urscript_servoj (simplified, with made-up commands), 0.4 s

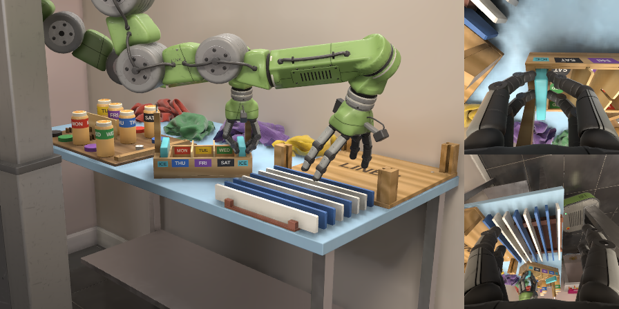R joints 70 16 70 12 131 151 -110, 289 -607 156, 11 33 -94, -95 31 0, 126, tips 18 -74 147, 18 74 147, -18 74 147, -18 -74 147. L joints -47 50 -2 49 131 117 132, 523 -206 84, 15 10 -98, -58 81 -1, 14, tips 19 14 146, 18 -16 146, -18 -16 146, -18 15 146. Torso joints 757. Base. Camera -864 -1131 532, 79 55 -27, 57 -82 0
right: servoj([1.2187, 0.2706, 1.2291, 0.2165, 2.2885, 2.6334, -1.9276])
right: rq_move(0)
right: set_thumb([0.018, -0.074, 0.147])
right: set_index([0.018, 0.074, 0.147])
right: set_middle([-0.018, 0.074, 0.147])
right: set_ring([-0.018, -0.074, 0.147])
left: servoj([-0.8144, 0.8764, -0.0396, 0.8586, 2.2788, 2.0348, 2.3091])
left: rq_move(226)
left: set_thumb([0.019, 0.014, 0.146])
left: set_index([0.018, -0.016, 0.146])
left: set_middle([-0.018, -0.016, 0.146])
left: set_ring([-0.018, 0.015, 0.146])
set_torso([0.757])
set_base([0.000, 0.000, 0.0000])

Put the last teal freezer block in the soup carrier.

right: servoj([1.2185, 0.2718, 1.2283, 0.2162, 2.2884, 2.6334, -1.9274])
left: servoj([-0.8153, 0.8714, -0.0385, 0.8630, 2.2760, 2.0363, 2.3087])
left: rq_move(218)
left: set_thumb([0.019, 0.017, 0.146])
left: set_index([0.018, -0.018, 0.146])
left: set_middle([-0.018, -0.017, 0.146])
left: set_ring([-0.018, 0.017, 0.146])
set_base([0.000, 0.000, -0.0002])
